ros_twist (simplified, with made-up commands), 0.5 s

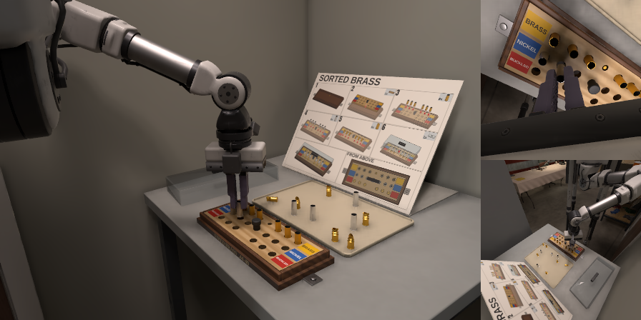R 625 -14 63, 0 0 -100, 35 -94 0, 10. Base. Camera 73 -390 374, 79 52 -32, 53 -84 -6

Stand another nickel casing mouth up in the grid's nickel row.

twist: {linear: {x: 0.000, y: 0.000, z: -0.016}, angular: {x: 0.00, y: 0.00, z: 0.00}}
gripper: {position: 0.006}
cmd_vel: {linear: {x: 0.000, y: 0.000}, angular: {z: 0.000}}
